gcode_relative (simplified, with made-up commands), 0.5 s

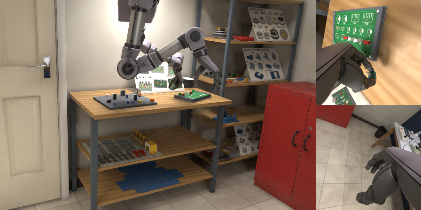R 313 -288 283, -21 -5 -98, 98 0 -21, 60, tips 15 9 125, 24 84 126, 5 84 125, -14 85 122, -36 84 110. L 218 582 85, -58 20 -79, -79 -35 50, 4, tips 15 -33 124, 21 -59 126, 5 -45 63, -12 -43 55, -28 -41 51. Base. Camera 103 -1605 564, 1 96 -27, 100 0 6

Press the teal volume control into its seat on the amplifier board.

T1 G91 G1 X0.0 Y0.0 Z0.0 A0.0 B0.0 C0.0 S60.2
T2 G91 G1 X75.2 Y57.6 Z7.8 A-1.2 B-23.8 C32.4 S0.0
